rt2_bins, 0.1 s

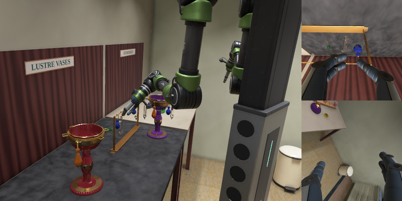R 346 -598 1173, 46 -74 -50, 0 -56 83, 126, tips 0 -75 146, 12 74 147, -12 74 147. L 487 184 988, 52 27 -81, -42 90 3, 24, tips 0 21 145, 12 -20 147, -12 -20 147. Base. Camera -439 933 1395, 68 -68 -27, -69 -72 6

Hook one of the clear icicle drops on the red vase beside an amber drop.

0 128 128 128 128 128 128 0 128 128 128 128 128 128 128 128 128 133 125 122 125 130 133 206 128 128 128 128 128 128 128 128 128 128 128 128
